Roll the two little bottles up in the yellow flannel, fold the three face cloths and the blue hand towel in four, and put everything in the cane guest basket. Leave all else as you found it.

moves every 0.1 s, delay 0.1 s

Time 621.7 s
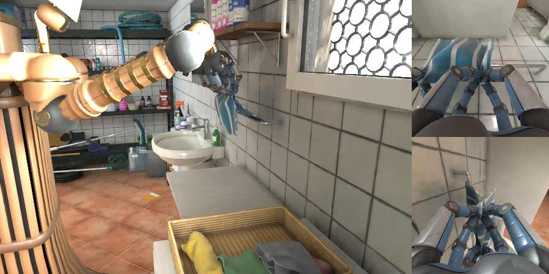C514 R525531564543589512420532551012t500482676i514502675m501513674r484497676e484492455 L514532601546588512421534552013t500515676i513502675m499483676r484498675e415498667

R481491494499500502500e497494499 L481492495500500502500
R480492494499500503500e497494500 L481492495500500503500
R480493494499500504500e498496500 L481493495499500504500
R481494495499500504500 L481495494499500504500
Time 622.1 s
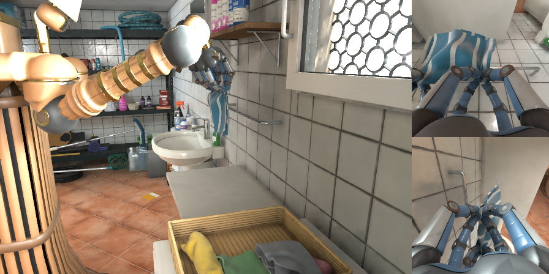C514 R517528562540591511419529551012t500482676i514502675m501513674r484497676e482489453 L506529599542590511420531552013t500516676i513502675m499483676r484498675e412496668

R483496495499500504500 L482497494499500504500
R484499495499500504500 L483499495499500504500
R484503495498500505500 L485503496499500505500
R485506496498500505500 L486506496499500506500
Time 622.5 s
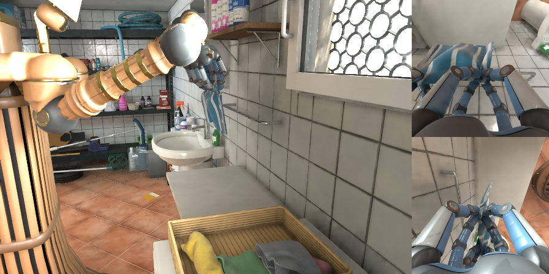C514 R511528560536593510418526551012t500482676i515502675m501514674r485497676e482489453 L500528597538592510419528551013t500516676i513502676m499483676r484498675e412496668

R488508497499500505500 L488508496499500505500
R490508497499500505500t500506497 L490509497499500504500e501503501
R492507497 L492507498499500503500r510502495
R495505498499500502500 L494504498499500502500
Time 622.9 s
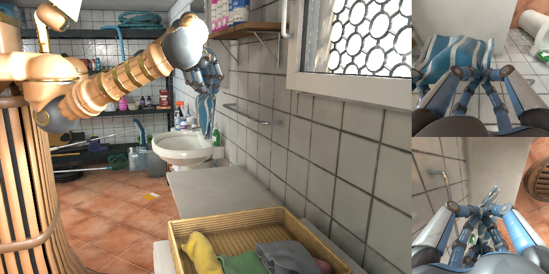C514 R506531559529595508416521550012t500483676i514502675m502514674r485497676e483491453 L495532596531595509417523551013t500516676i514502676m499483676r484498675e412497668

R497502499 L497502499
hold
hold
hold
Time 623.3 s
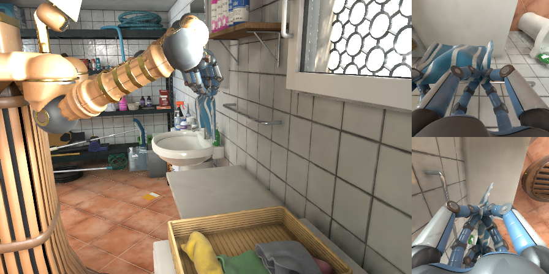C514 R505532559528596507416520550012t500483676i514502675m502514674r485497676e483492453 L494533596530595508417522551013t500516676i514502676m499483676r484498675e412497669

hold
hold
hold
hold
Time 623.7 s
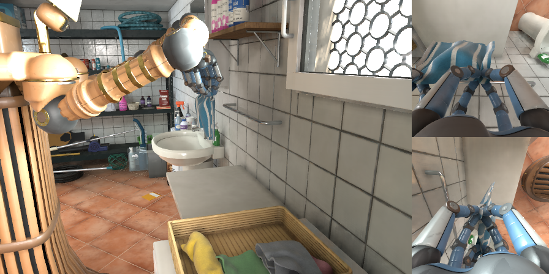C514 R505532559528596507416520550012t500483676i514502675m502514674r485497676e483492453 L494533596530595508417522551013t500516676i514502676m499483676r484498675e412497669

hold
hold
hold
hold
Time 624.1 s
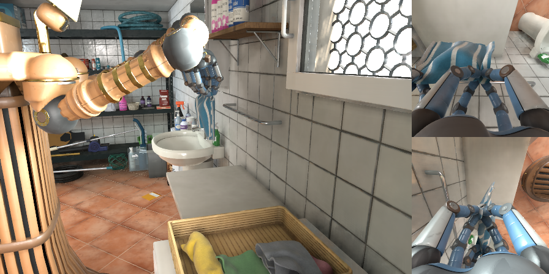C514 R505532559528596507416520550012t500483676i514502675m502514674r485497676e483492453 L494533596530595508417522551013t500516676i514502676m499483676r484498675e412497669

hold
hold
hold
hold
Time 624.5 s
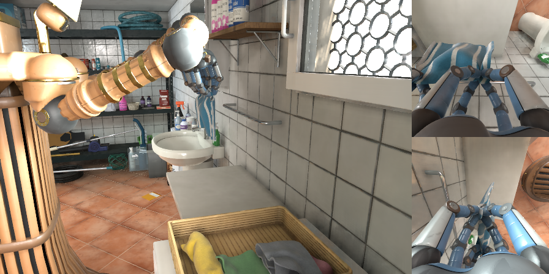C514 R505532559528596507416520550012t500483676i514502675m502514674r485497676e483492453 L494533596530595508417522551013t500516676i514502676m499483676r484498675e412497669

hold
hold
hold
hold
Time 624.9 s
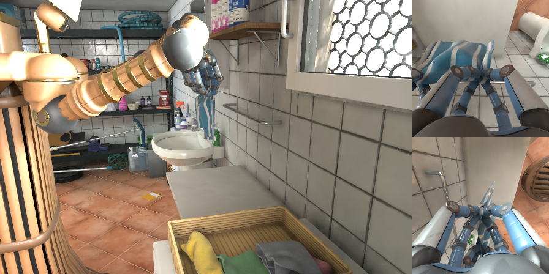C514 R505532559528596507416520550012t500483676i514502675m502514674r485497676e483492453 L494533596530595508417522551013t500516676i514502676m499483676r484498675e412497669

hold
hold
hold
hold
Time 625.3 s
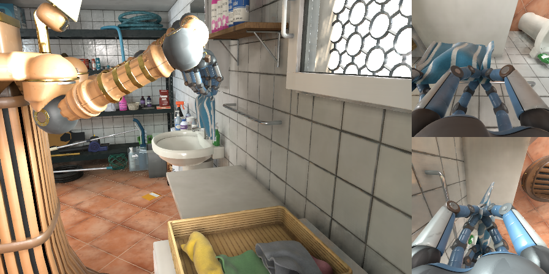C514 R505532559528596507416520550012t500483676i514502675m502514674r485497676e483492453 L494533596530595508417522551013t500516676i514502676m499483676r484498675e412497669

hold
hold
hold
hold
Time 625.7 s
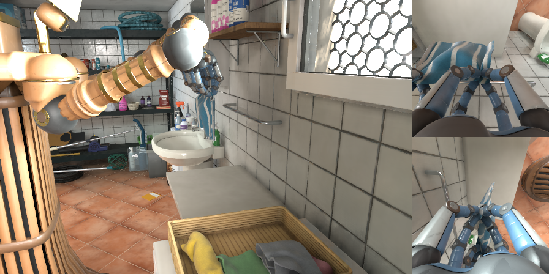C514 R505532559528596507416520550012t500483676i514502675m502514674r485497676e483492453 L494533596530595508417522551013t500516676i514502676m499483676r484498675e412497669

hold
hold
hold
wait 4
R496501500500502500500e499498502 L499501500500502501500
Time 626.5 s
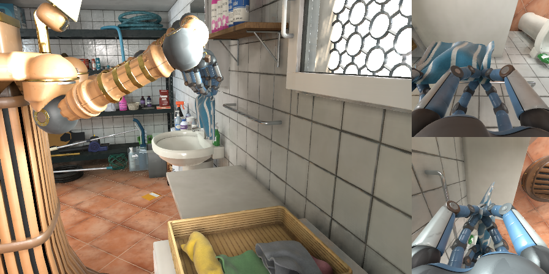C514 R505532559528596507416520550012t500483676i514502675m502514674r485497676e483492453 L494533596530595508417522551013t500516676i514502676m499483676r484498675e412497669

R494503501500504501500 L500503502500504501500
R492505502500506501500 L501506504500506501500
R491508503500508502500 L502508505500508502500
R489510504500510502500 L503510506500510502500
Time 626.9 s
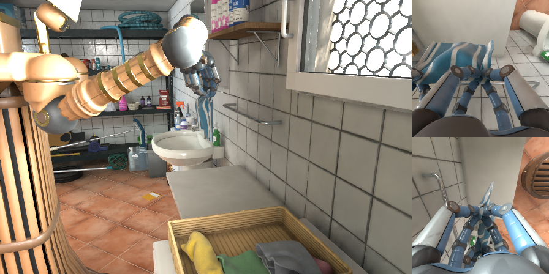C514 R502535560526596505420519558012t500483676i514502675m502514674r485498676e483491455 L495536597528596505421520558013t500516676i514502676m499483676r484498675e412501670

R489511504500511503500 L503511506500511502500m501513493
R488510505499511503500i490498494 L503511506500511503500
R487511505499511503500 L503511505500511503500
R488511505500511502500e501499512 L503511505500511502500e502512503
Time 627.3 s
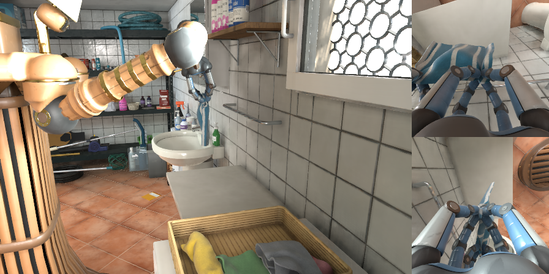C514 R497540562523597500431516570011t500483676i515502675m503513674r485498675e484491460 L497541600525597500431517571013t500516676i514502676m499483676r484499675e413507672

R488511506500511503500e501499512 L502512505500511502500e501511503
R488511506500511503500 L502511504500511502500
R488511506500511502500m497491495 L502511504500511502500i488498493
R488512507500511502500 L503512504501511503500
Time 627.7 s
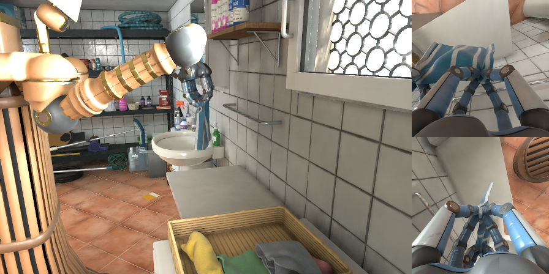C514 R492546565519598496443515581011t500483676i515502675m503513674r486498675e484490465 L498547602521598496444515581013t500516676i514502676m499484676r484499675e413512674

R488511507501511503500 L503512504502511502500
R488512507501511503500 L503512503501511502500
R488512507501511502500 L503512503501510502500
R488512508501511502500 L503512503502511502500
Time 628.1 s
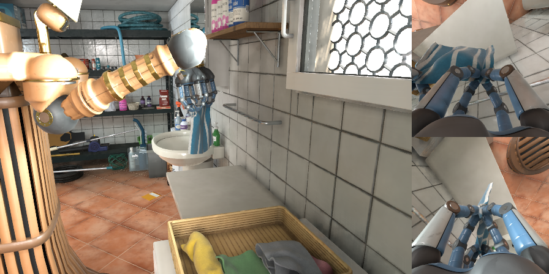C514 R487552569515599494458512590011t500483675i515501675m504513674r486499675e485492470 L500553604517598494458512590012t500516676i514502676m498484676r483500675e415517674

R488512508501511502500e501502511 L502512503502511502500
R488512508501511502500 L502512503501511502500
R488512509502511502500 L502512503501511502500e503508499
R489513510502511502500 L502513502501511502500e504507498
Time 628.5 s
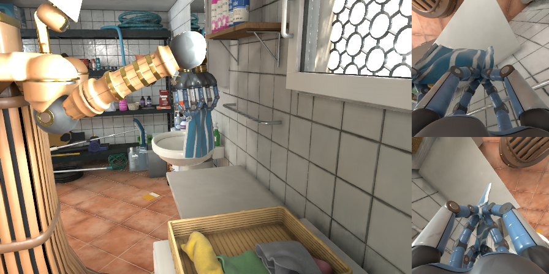C514 R482557573511599493473510596011t500483675i516501676m504513674r486499675e485492474 L501559606512599494474509596012t500516676i514501676m498484676r483500675e416521674

R489512510501511503500 L502513502502511502500
R489512510501511503500i488499494 L502513501502511502500
R490513509501511502500 L501512501501511502500
R490513509501511502500 L500512501501511502500
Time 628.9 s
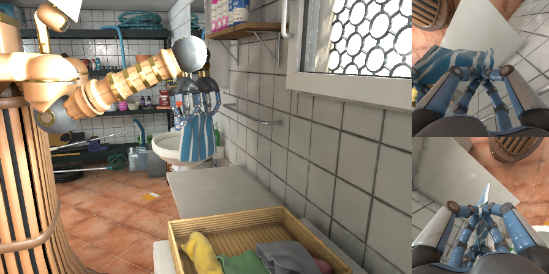C514 R478563578506600493490508599011t500483675i516501676m504513674r486500675e486495480 L502565608508599494490507599012t500516676i514501676m498484676r483500675e418525673

R490512510502511502500e506517512 L499513500502511501500
R491512511502511501500e508524512 L499513499502511501500
R491513511502511501500e506520512 L499512499502511501500
R491513511502511501500m495491495 L499512500502511501500t500492496
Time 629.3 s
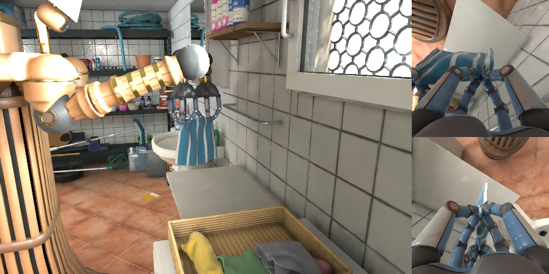C514 R474569583503600494505506600011t500483675i516501676m505513674r486500675e488500483 L502570608505600495505505600012t500516676i514501676m498484676r483500675e418527673

R491512511502511500500 L499512499502511501500
R491513511502511500500t500506497 L499513499502511500500
R491513511502512501500 L499513499502511500500
R492513512501511501500r511500494 L499513499501511501500m503513493e503506498
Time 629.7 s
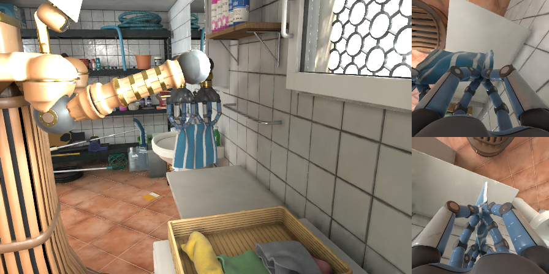C514 R471575588501600496522504597010t500483675i516500676m505513674r486500675e489504488 L502576609504600497522502598012t500516677i514501676m497484676r483500675e419530672

R492512512501511501500m495491495 L499513499501512501500e504504497
R492512512502511501500 L499512499502512501500
R492513512502511501500 L499512498502511501500r512499494
R493511510502510501500 L499511498502509500500
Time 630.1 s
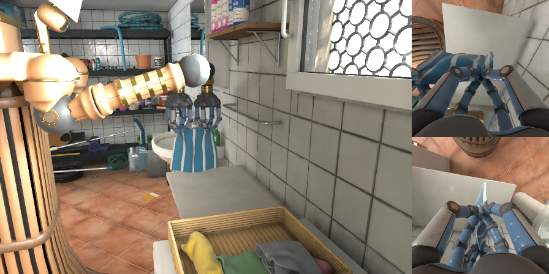C514 R467582595499600497540503591009t500484675i517500677m505512674r486500675e489508495 L502583609501600499541501591012t500516677i514501676m497484676r483501675e420533672

R494509509502508500500 L499509499501508500500
R496506506501506500500e499502506 L499506499501506500500
R497504504501504500500 L499504499501504500500
R498501501501502500500
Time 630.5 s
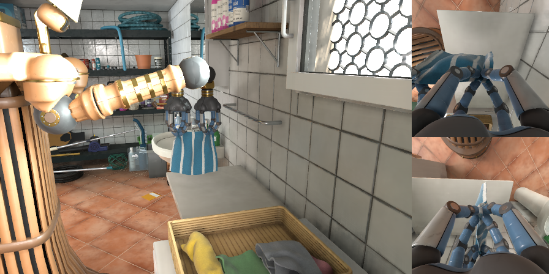C514 R465585599498600499549502587009t500484675i517500677m505512674r486500675e488509498 L502587609501600500549500587012t500516677i514501676m497485676r483501675e420535672

hold
hold
hold
hold
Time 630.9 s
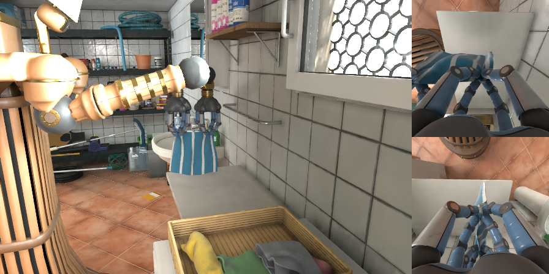C514 R465585599498600499549502587009t500484675i517500677m505512674r486500675e488509498 L502587609501600500550500587012t500516677i514501676m497485676r483501675e420535671

R499499498
hold
hold
hold
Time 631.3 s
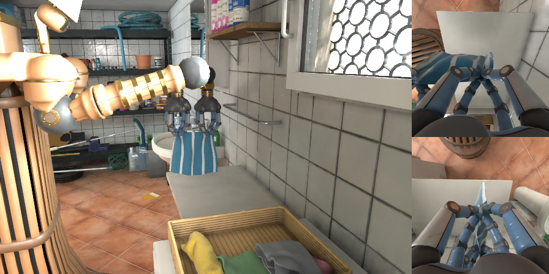C514 R465585599498600499549502587009t500484675i517500677m505512674r486500675e488509497 L502587609501600500549500587012t500516677i514501676m497485676r483501675e420535672

hold
hold
hold
hold
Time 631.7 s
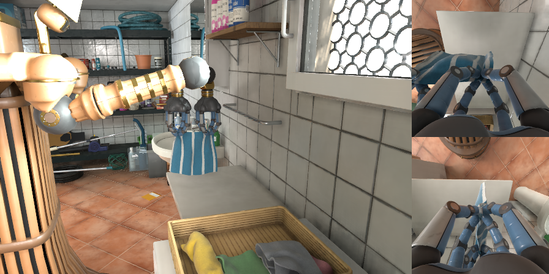C514 R465585599498600499549502587009t500484675i517500677m505512674r486500675e488509498 L502587609501600500549500587012t500516677i514501676m497485676r483501675e420535672

hold
hold
hold
R500501498 L500501498
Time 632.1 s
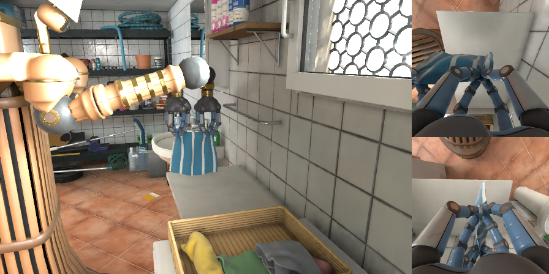C514 R465585599498600499549502587009t500484675i517500677m505512674r486500675e488509497 L502587609501600500549500587012t500516677i514501676m497485676r483501675e420535672

R500504498 L501504498
R500508497 L501507498
R501510497 L502508497
R502512496 L503510496
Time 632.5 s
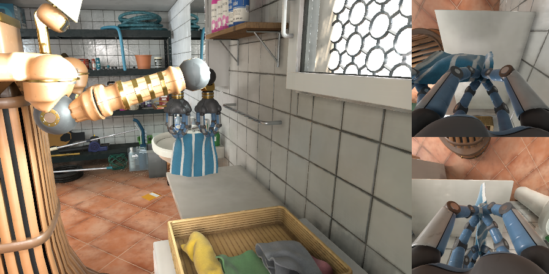C514 R465588598498600499549502587009t500484675i517500677m505512674r486500675e489510497 L503589609501600500549500587012t500516677i514501676m497484676r483501675e421536671

R502513494 L503511495
R502513493 L503511493e506503495
R502512492e502506498 L503510492e507503494
R502511489502500500500e504506488 L503510490501501500500
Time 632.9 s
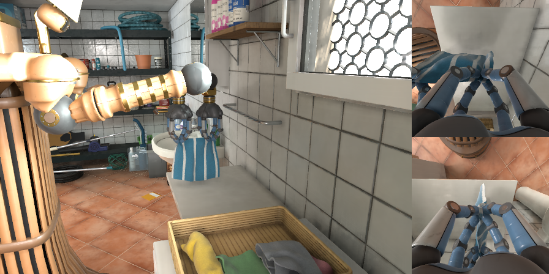C514 R467594596498600499549502587009t500484675i517500677m505512674r486500675e490514496 L504594606500600500549500587012t500516677i514501676m497484676r483501675e422538670

R503511487503500501500e505509484 L504510488503501501500
R505511484503500501500 L505510485503500501500
R505510483503500501500 L505510482503500500500
R505510482503501501500 L505511482503500500500
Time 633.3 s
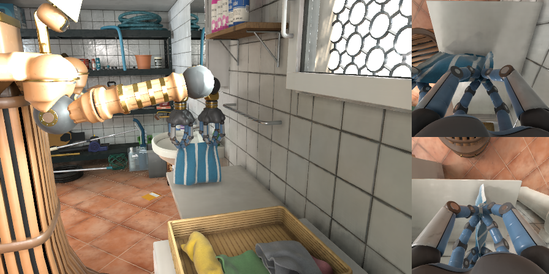C514 R469599591497600503549499587009t500484675i517500677m505512674r486500675e492516489 L506599601499600503550498587012t500516677i514501676m497484676r483501675e427540666

R505511482503501501500 L505511482503500500500
R504512483503500501500 L504512483503500500500
R503513483503500501500i486500492e503510477 L504513483503500500500
R503515483503500500500e502509478 L504515483503500500500
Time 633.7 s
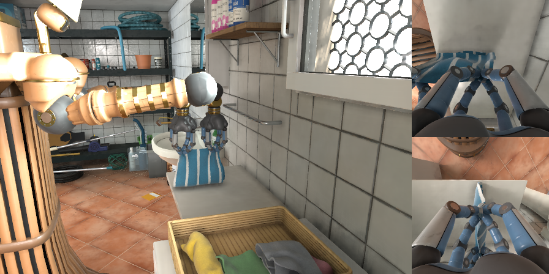C514 R471606583495600508550495587009t500484675i517501677m505512674r486500675e494521476 L509606593498600508550494586012t500516677i514501676m497484676r483501675e434542658

R503516482503500500500e502513477 L504515483503500501500
R503516482503500501500e501514478 L503516483503500501500
R503516482503500501500 L504516483503500500500
R503517483503500501500 L504517483503500500500e514505479
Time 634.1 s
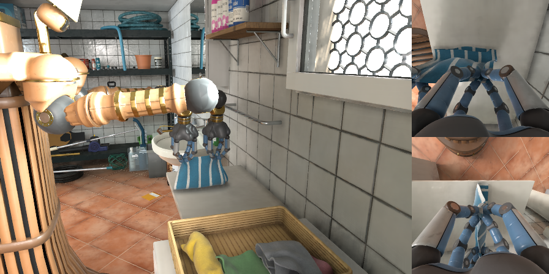C514 R473612576495599512550492586009t500484675i517501677m505513675r486500675e494525468 L511612587497599512550491586012t500516677i514501676m497485676r483501675e438544652

R503516483503500501500 L503516482503500500500
R503516483503500501500 L503516483503500500500
R502516482503500501500 L503516483503501500500
R503516483503501501500 L504515483503501500500
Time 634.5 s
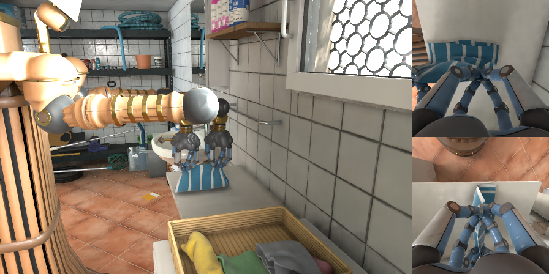C514 R475621568493598517550488586009t500484675i517501677m505513675r486500675e494532455 L513621578496598517550487586012t500516677i514501676m497485676r483501675e444547642

R503516482503501501500 L504515483503500500500
R503516483503500500500e496513478 L504516483503500500500
R503515483502500500500e496510479 L503515483503500500500
R503514484502500501500 L503514484503500500500
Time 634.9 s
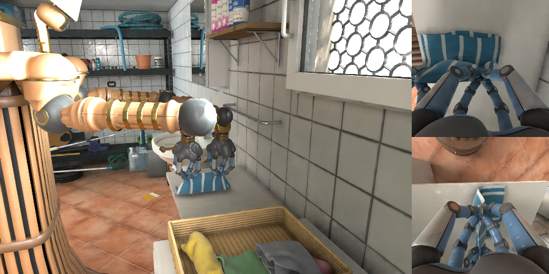C514 R477628560492597521550485585009t500484675i517501677m505513675r486500675e492537444 L515628571495597522550484585012t500516677i514501676m497485676r483501675e448550632

R503513484503500501500 L503513485503500501500e510505475
R503512484503500501500 L504512485503500500500
R502513484503500501500 L503512484502500500500
R502512485 L503511485502500500500
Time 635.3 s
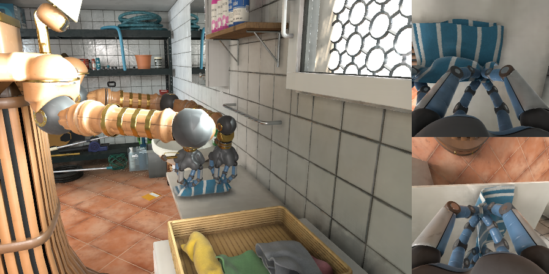C514 R479634553491596526550482585009t500484675i517501677m505513675r486500675e488543434 L517634564493596526550481584012t500516677i514501676m497485676r483501675e452553622

R503510486502500500500e493507483 L503510486503501500500
R502509486502500500500e492508482 L503509487503501500500
R502508487502501501500e492509482 L502508487502500500500
R502507488e494505487 L502507487t500491495
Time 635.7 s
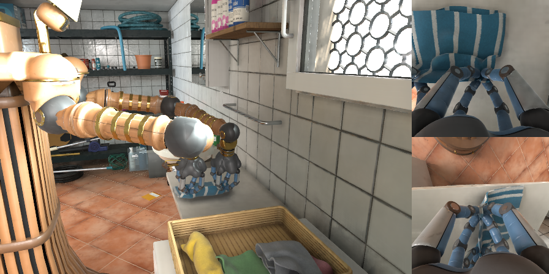C514 R480638548490595529551480584009t500485675i517501677m505513675r486500675e486546428 L519638559492595530551478583012t500516677i514501676m497485676r483501675e454554615

R502507488500500500500 L502506489
R502505489 L502505490
R501505490 L502505490i487499493
R501504491 L502503490
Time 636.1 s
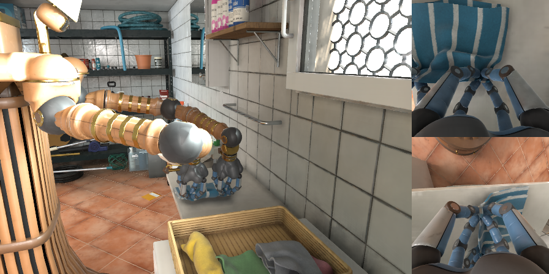C514 R482641542490595529551480584009t500485675i517501677m505513675r486500675e482548421 L520642553492595530550478583012t500516677i514501676m497485676r483501675e455556607

R500502492 L501502492
R500501495 L500501496
R499501498 L500501498
R499500499 L500500499
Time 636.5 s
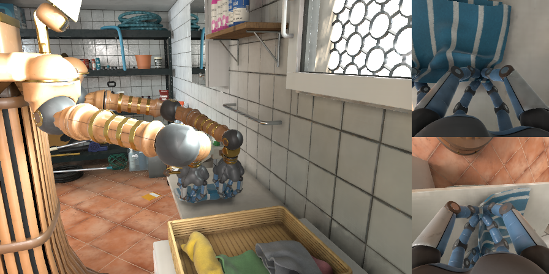C514 R483643539490595529551480584009t500484675i517501677m505513675r486500675e481548419 L521643550492595530551478583012t500516677i514501677m497485676r483501675e456557604

hold
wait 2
R498499500t500503499i489499494m495493496r508500496 L499499501500500500500t500493496i490499494m503510495r510499496
R498499499t500495501i500499498m495504500r498500500 L500499500t500503499i501499498m503499499r500499500
Rt500486503i512499501m495515503r486500503 L500499499t500513501i514499502m503487502r489499503
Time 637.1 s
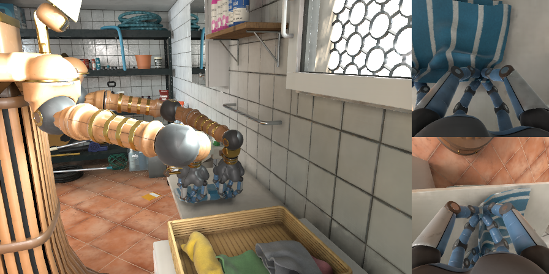C514 R483642539490595529551480584009t500484675i517501677m505513675r486500675e481548419 L521643550492595530551478583012t500516677i514501677m497485676r483501675e456557604

R499499499t500484503i516499502m496519504r482500503 L500498499t500516501i518499502m502483502r485499503
R499499498t500487503i515499503m498518504r483501503 L499498499t500514502i517499503m501483503r485500503
Rt500495501i508499502m499509502r492500501 L499499499t500506501i509500501m500492501r492500501
R499499499m500502500 L499499499t500501500i503500500r498500500
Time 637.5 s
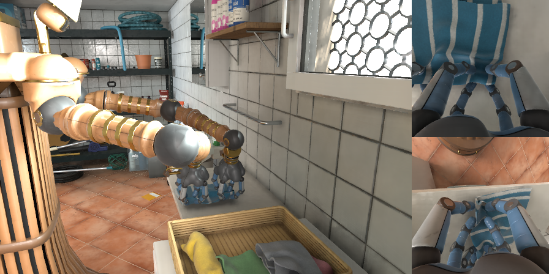C514 R482642538490595529551480584043t500468678i531500678m500531679r469500678e481548418 L521642549492595530551478583043t500532678i530500678m500469678r469500679e456557603

Ri500500501 L499499499t500499500
R499499500i499500500
R499499500 L499499500
Ri500500499
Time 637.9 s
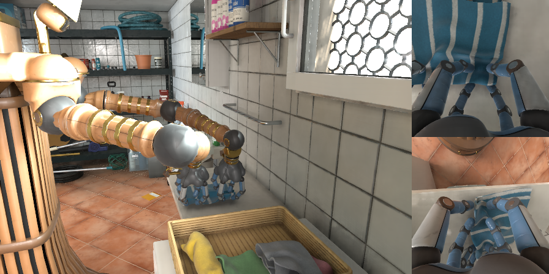C514 R483642538490595529551480584047t500467679i533500679m500533679r467500679e480548417 L522643549492595530551478583046t500533679i533500678m500467678r467500679e456557602

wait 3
R499499501
R499499502 L498499502
hold
R498499502
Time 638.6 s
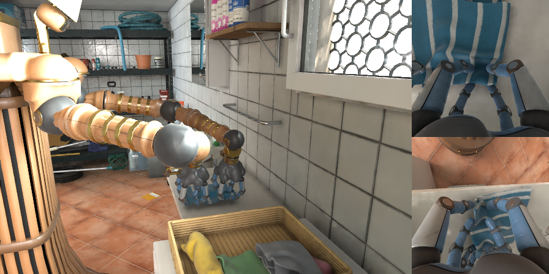C514 R483642538490595529551480584047t500467679i533500679m500533679r467500679e481548418 L522642549492595530551478583046t500533679i533500678m500467678r467500679e456557603

hold
hold
R500499498 L500498498
R500498495 L500497495499500500500
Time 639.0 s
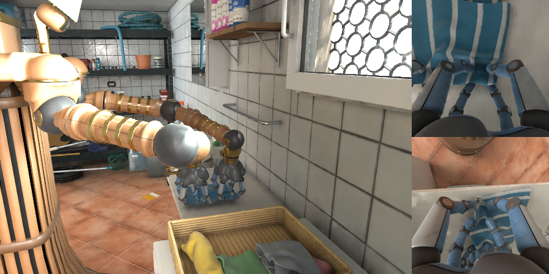C514 R483642538490595529551480584047t500467679i533500679m500533679r467500679e480548417 L522642548492595530551478583046t500533679i533500678m500467678r467500679e456557602

R500496492499500499500e499493497 L501496492e501497490
R501494491498500499500 L502494492498500499500e503496490
R500492492498500499500 L502491493
R499489495497500499500 L501488496497500499500
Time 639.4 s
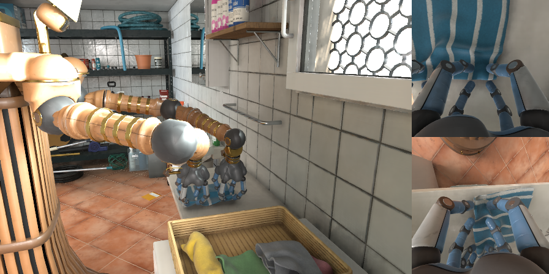C514 R483640534491596527551481584047t500467679i533500679m500533679r467500679e479544415 L523640545493596528550479584046t500533679i533500678m500467678r467500679e457555600

R498485499495500499500 L500484500495500499500
R498481503492499498500 L500481504492500498500
R497478505491499498500 L499478505491500497500
R496476506491500498500 L499476507491500497500
